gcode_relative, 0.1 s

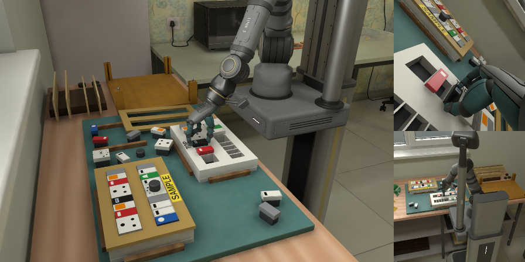R 398 191 868, -1 -1 -100, 100 1 -1, 23, tips 14 14 104, 12 63 105, 5 37 52. Base. Camera 681 949 1321, -30 -83 -46, -94 34 0

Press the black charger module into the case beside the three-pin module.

G91 G1 X0.0 Y0.0 Z0.0 A0.0 B0.0 C0.0 S9.8
M100 (thumb) -2.0 -19.0 4.0
M100 (index) -3.0 17.0 4.0
